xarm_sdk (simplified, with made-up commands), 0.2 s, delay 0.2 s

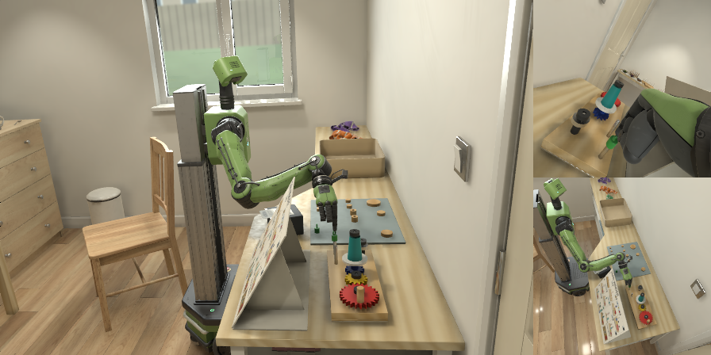R 482 -662 121, 11 -33 -94, 3 -94 33, 0, tips 21 44 80, 18 47 124, 6 44 74, -10 40 66. Base. Camera 442 -1955 737, -12 94 -32, 99 10 -6
arm.set_servo_cartesian([481.7, -662.4, 120.6, 160.4, -5.3, 3.6])
arm.set_gripper_position(0)
arm.move_thumb(21.2, 44.2, 80.3)
arm.move_index(17.6, 47.3, 124.4)
arm.move_middle(5.9, 43.9, 74.2)
arm.move_ring(-10.1, 40.1, 66.2)
base.move(0.0, 0.0, 0.0)

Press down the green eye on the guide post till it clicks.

arm.set_servo_cartesian([481.2, -665.3, 118.2, 160.6, -5.2, 3.6])
arm.move_thumb(20.9, 44.3, 80.6)
arm.move_index(16.4, 48.7, 125.1)
arm.move_ring(-10.0, 40.2, 66.7)
